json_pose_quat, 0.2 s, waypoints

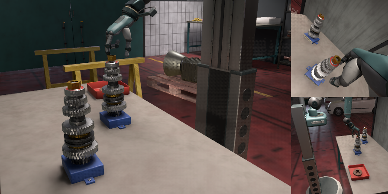R 479 -17 1030, 0 0 -100, 100 -7 0, 34, tips 15 14 125, 14 83 125, 6 43 74. Base. Camera 983 873 1201, -54 -78 -31, -82 58 -2
{"arm": {"position": [0.479, -0.017, 1.030], "rotation": [0.001, 0.732, 0.681, 0.001], "gripper": 0.034, "thumb": [0.015, 0.014, 0.125], "index": [0.014, 0.083, 0.125], "middle": [0.006, 0.043, 0.074]}, "base": [0.000, 0.000, 0.000]}

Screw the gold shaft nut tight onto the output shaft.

{"arm": {"position": [0.468, 0.000, 1.030], "rotation": [0.001, 0.720, 0.694, 0.001], "gripper": 0.031, "thumb": [0.015, 0.014, 0.124], "index": [0.015, 0.076, 0.126]}, "base": [0.000, 0.000, -0.001]}
